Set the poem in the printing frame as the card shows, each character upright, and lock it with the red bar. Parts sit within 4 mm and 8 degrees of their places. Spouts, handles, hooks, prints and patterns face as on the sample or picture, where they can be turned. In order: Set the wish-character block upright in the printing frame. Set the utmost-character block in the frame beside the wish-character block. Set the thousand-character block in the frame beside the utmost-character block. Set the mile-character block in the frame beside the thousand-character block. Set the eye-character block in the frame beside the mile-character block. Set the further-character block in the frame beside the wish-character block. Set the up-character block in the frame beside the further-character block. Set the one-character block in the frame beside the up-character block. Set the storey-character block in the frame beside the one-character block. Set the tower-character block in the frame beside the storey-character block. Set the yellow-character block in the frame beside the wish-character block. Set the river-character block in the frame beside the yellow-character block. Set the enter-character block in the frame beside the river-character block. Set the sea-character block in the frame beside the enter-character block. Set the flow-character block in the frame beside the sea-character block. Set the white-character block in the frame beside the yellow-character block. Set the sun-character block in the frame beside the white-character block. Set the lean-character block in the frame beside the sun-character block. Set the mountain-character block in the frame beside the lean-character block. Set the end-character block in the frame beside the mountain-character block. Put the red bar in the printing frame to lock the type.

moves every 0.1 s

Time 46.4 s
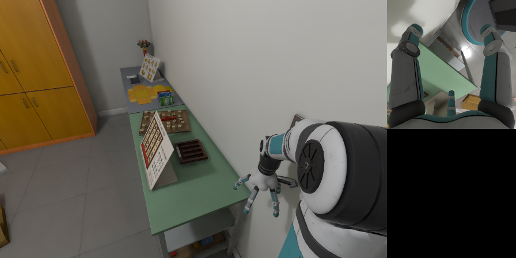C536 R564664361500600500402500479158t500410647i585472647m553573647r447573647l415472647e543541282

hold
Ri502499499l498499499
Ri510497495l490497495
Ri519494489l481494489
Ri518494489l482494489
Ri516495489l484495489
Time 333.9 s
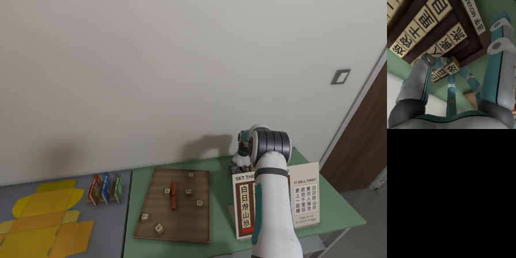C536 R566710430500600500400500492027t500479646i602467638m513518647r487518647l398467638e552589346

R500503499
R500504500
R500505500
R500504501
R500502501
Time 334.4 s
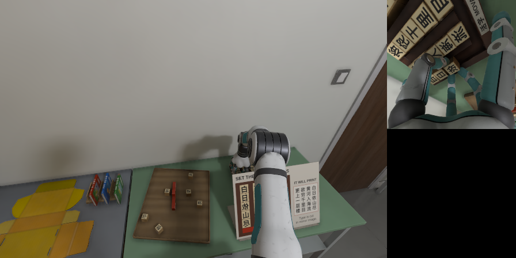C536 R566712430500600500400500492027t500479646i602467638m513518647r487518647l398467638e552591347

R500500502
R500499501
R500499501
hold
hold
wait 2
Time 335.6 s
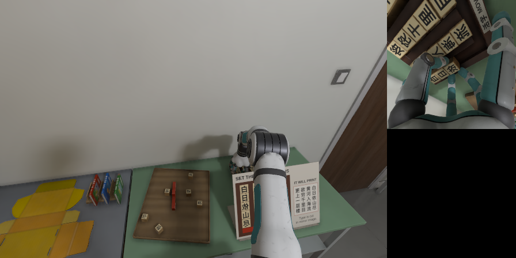C536 R565712431500600500400500492030t500478646i602467638m513519647r487519647l398467638e552592347

R500497499r499501500
R500493499m501501500r499501500
R499487498t500499500i501500499m501501500r499501500l499500499
R495481496500498500500t500496500i506498495m502503500r497503500l494498496
R489478493500496500500i508497493r498503500l492497494
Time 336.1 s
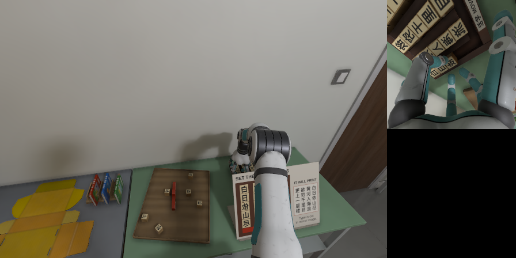C536 R564706430500600500401500490036t500474646i605467636m515521647r485521647l394466635e552589346

R478478489500493500500t500497500i508497493l492497494
R468480483500490500500i506498495
R456484477500486500500l497499497
R449489472500484500500i502499498
R444495470500482500500
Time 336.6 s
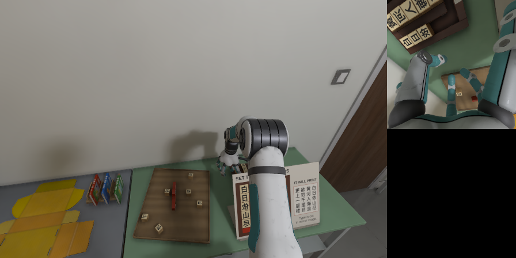C536 R543698419500600500406500467039t500473646i612464630m516523647r484522647l388464630e543575338

R442498469499482500500
R442499469499481500500
R442499469500481500500
R442499469500481501500
R442499469500482501500
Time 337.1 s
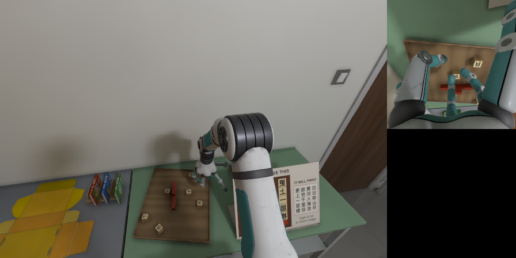C536 R512698403500600500423501437039t500473646i612464629m516523647r484522647l388463630e528567330

R443499470500482501500
R443499469499481500500
R442499469499481500500
R442499469500482501500
R443499469500482501500
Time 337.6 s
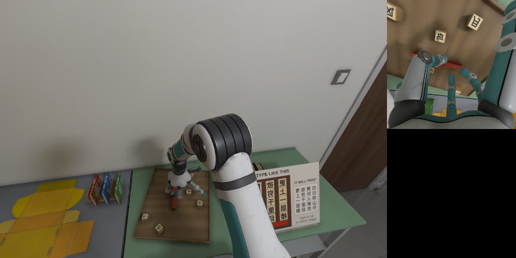C536 R481698387501600501448501414039t500473646i612464629m516523647r484522647l388463629e514564322

R444500469500481501500
R443500470499481501500
R444502470499482501500
R448506472500483500500
R454509475500485501500
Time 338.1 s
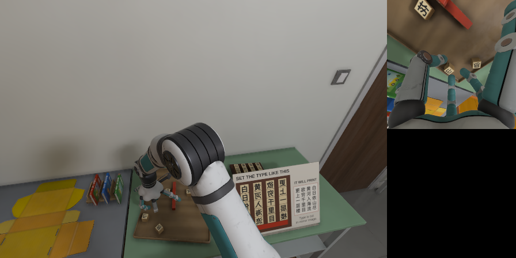C536 R451700372501600500480500402039t500473646i612464629m516523647r484522647l388463629e500566316

R464514480500488501500
R475516487500492501500
R486515492500495501500
R494512496
R499507498
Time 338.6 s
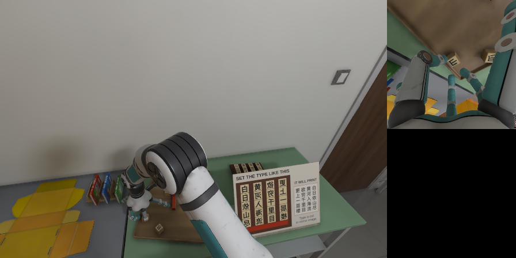C536 R441708366500600500491500400039t500473646i612464629m516523647r484522647l388463629e492572316

R501503499500500500500
hold
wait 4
R502499500
hold
hold
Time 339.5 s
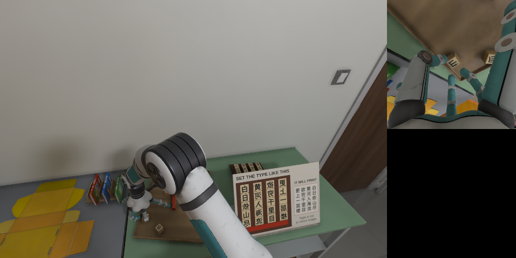C536 R441709367500600500491500400039t500473646i612464629m516523647r484522647l388463629e492572316

hold
R502502498
R504505497
R504508496
R503510497
R502510498
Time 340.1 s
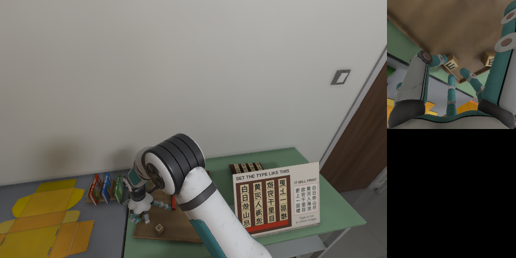C536 R442711366500600500491500400039t500473646i612464629m516523647r484522647l388463629e491574317

R502508499t500501500m499498500r501498500
R501504499t500505500m497495500r503495500
R501502499
Rt500505500m497495500r503495500
Rt500501499i500500501m499499499r501498499
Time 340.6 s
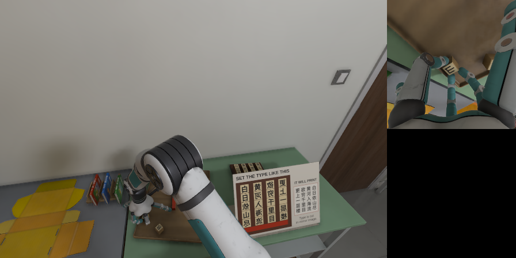C536 R442715365500600500491500400029t500477647i612464629m513518647r487518647l388463629e490575318

Ri499500502m499499499r501499499l501501501
Rt500501499i498501502l502501502
Rl502501502
Rt500501500
Ri502499498
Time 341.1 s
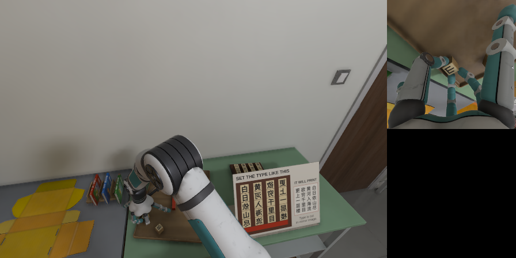C536 R442715365500600500491500400028t500477646i608465634m513518646r487518646l389464631e490575318

Rl501500501
Rt500502499m499498499r501498499
Rt500503499i502499498r502498499l503501502
R501498499i500500499l502501502
R501496499i499500500m499498499l503501502
R501493499r501498499l504501503
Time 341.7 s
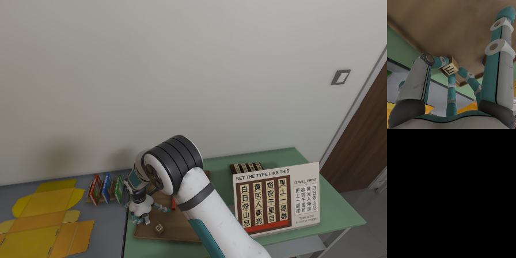C536 R442715365500600500491500400027t500478646i605466636m513518646r488517646l392465634e490575318

R501488500i502500499l503501502
R501484500l504501503
R501482499
R501482499
R501486499
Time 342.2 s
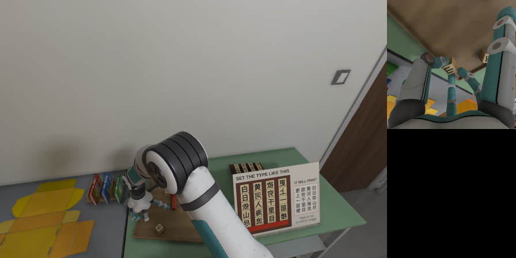C536 R442707365500600500491500400026t500478646i607466635m513517646r488517646l398467638e493571315

R501491500i499500500
Rm499499500
Ri498500501
R501499499i496501503
hold
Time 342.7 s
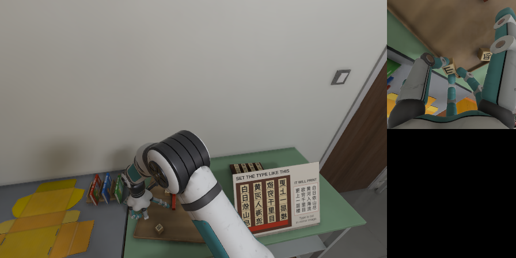C536 R442705365500600500491500400025t500479646i604466636m512516646r488517646l398467638e493570315

R501500499
R503505499r500498500
R504512499
R504515499
R502515499r501497499
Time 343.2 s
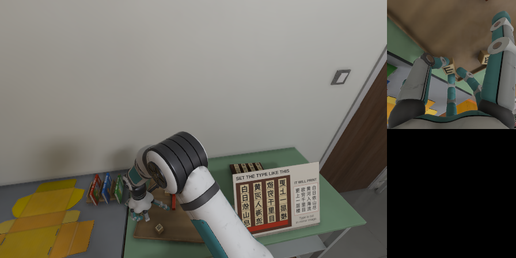C536 R443710365500600500491500400025t500479646i602467638m511516646r488517647l398467638e492572316

R501513499
R501510499
R501505500
R501503500
hold
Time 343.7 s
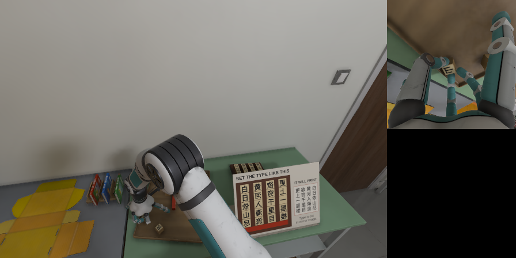C536 R443715365500600500491500400025t500479646i602467638m511516646r488516646l398467638e490575318

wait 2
Rt500501500r501499499
R501498499t500501500r500499500
Rt500499500m500501500r500501500
R501497499m501501500r499501500
R501493499t500498500m501502500r499501500
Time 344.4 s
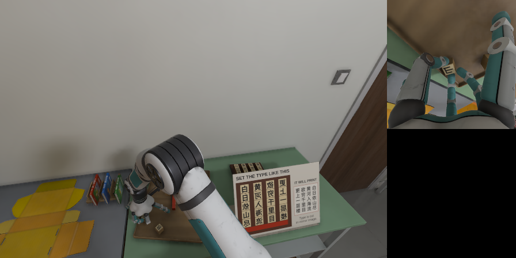C536 R443715365500600500491500400026t500478646i602467638m511516646r488517647l398467638e491574318

R501485499m502502500r499501500
R501471500500501500500t500496500i503499498m503504500r497505500l498499498
R501460500500502500500i507498495m503504501l494498495
R500465500500506500500t500497500i508497493m503504501l492497493
R499479501500511500500i507498494l492498494
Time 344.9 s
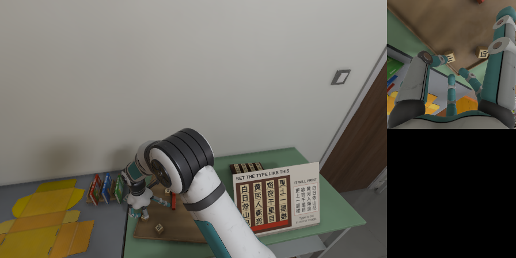C536 R443700366500600500487500401036t500473646i607465634m515521646r485522646l393465634e495567313

R497494503500515500500r499501500
R497505503499517500500i503499497l497499498
R498517501499513500500i502499498
R499523501500508500500
R500520500l499500499
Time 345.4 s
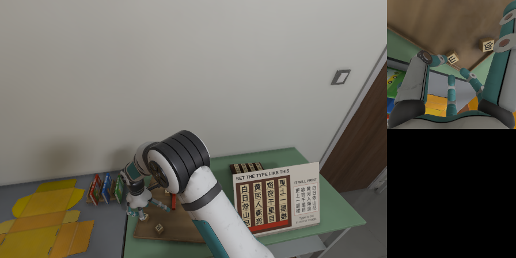C536 R441705367501600499464500407039t500473646i612463630m516522646r484522646l389464631e493571315

R501512499
R501504499
Rl498499498
R501499500
hold
hold
